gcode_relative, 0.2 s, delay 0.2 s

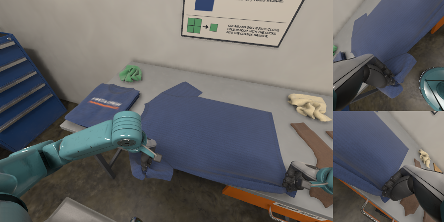R 424 -309 867, -21 0 -98, 98 0 -21, 0, tips 14 37 125, 22 49 125, 4 50 125. L 308 169 902, -41 0 -91, -91 0 41, 0, tips 15 -39 125, 22 -52 126, 3 -47 124. Base. Head 20 46. Camera 134 28 1392, 66 24 -72, 34 -94 0

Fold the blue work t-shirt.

T1 G91 G1 X-0.6 Y-0.6 Z-0.2
T2 G91 G1 X-0.3 Y-0.6 Z0.0
